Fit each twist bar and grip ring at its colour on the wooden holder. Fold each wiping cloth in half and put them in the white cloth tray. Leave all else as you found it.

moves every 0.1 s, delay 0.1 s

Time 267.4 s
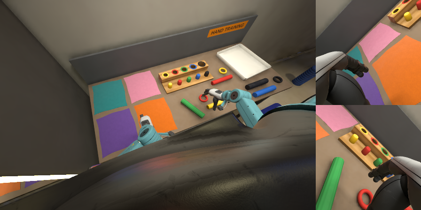C561 R581669351500600500460500592096t515488623i521606624m504606625e593601262 L486655299500600500540500408096t515512623i521394624m504394625e443610225 E478561

hold
L493500498500501500500
L483501495500502500500
L471502491500503500500
L461502487500504500500
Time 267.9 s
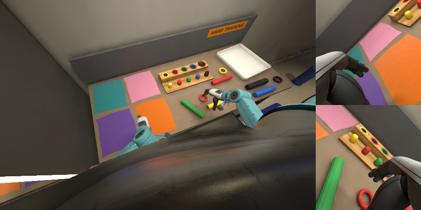C561 R581669351500600500460500592096t515488623i521606624m504606625e593601261 L482655298500600500538500407096t515512623i521394624m504394625e440610224 E478561

L455502485500505500500e455494480
L454502485500505500500e453490480
L454502486500505500500e455487480
L498501499500500500500
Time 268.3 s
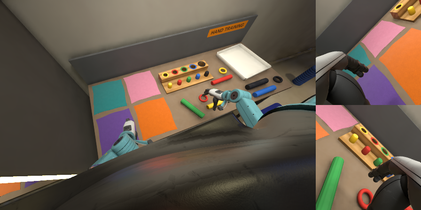C561 R580670351500600500460500592096t515488623i521606624m504606625e592601261 L467655292500600500533500405096t515512623i521394624m504394625e423608215 E478561

hold
hold
hold
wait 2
B501495500
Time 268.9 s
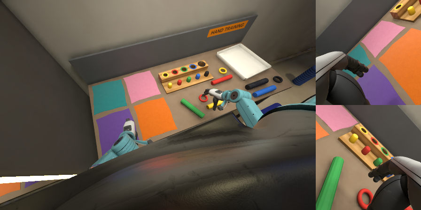C561 R581670351500600500460500592096t515488623i521606624m504606625e593601261 L468655293501600501532500405096t515512623i521394624m504394625e424608216 E478561

B503486500
B505476500
B507466500
B509457500
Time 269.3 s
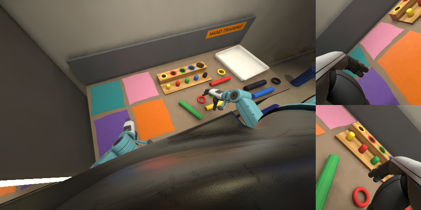C561 R581669351500600500460500592096t515488623i521606624m504606625e593601261 L468655293501600501532500405096t515512623i521394624m504394625e423608215 E478561

B511450500
B512444500
B513440501
B514437501
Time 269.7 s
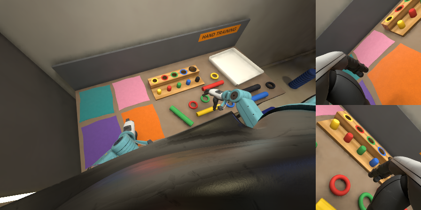C561 R581669351500600500460500592096t515488623i521606624m504606625e591601260 L468655293501600501532500405096t515512623i521394624m504394625e422608214 E478561

B514436500
B514437500
B513439501
B512443501
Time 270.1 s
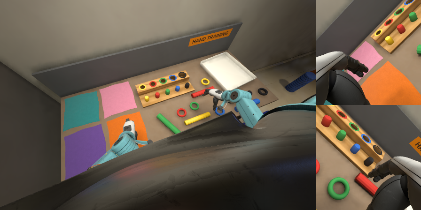C561 R581669351500600500460500592096t515488623i521606624m504606625e590601259 L468655293501600501532500405096t515512623i521394624m504394625e421608214 E478561

B511449500
B510456500
B508464500
B506473500
